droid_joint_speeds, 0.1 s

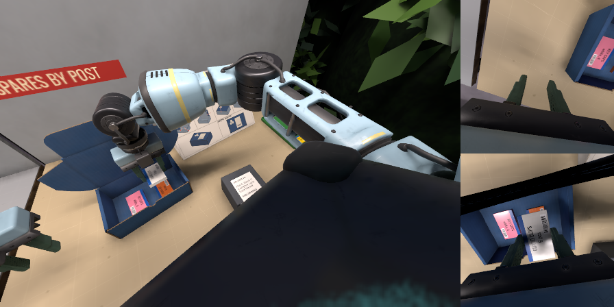R joints 117 17 -100 86 -84 82 -110, 516 -45 115, 0 1 -100, -2 -100 -1, 50. L joints 127 47 -107 113 -82 81 -116, 449 218 132, -1 1 -100, 0 -100 -1, 40. Torso joints 447. Base. Head -40 48. Camera 150 -51 509, 51 -43 -74, -64 -77 0

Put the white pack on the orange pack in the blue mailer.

[-0.02, 0.01, -0.01, 0.02, -0.02, -0.02, 0.01, 0.60, 0.00, 0.00, 0.00, 0.01, 0.00, 0.00, 0.01, 0.64, 0.000, 0.000, 0.000, 0.00, 0.00, 0.00]
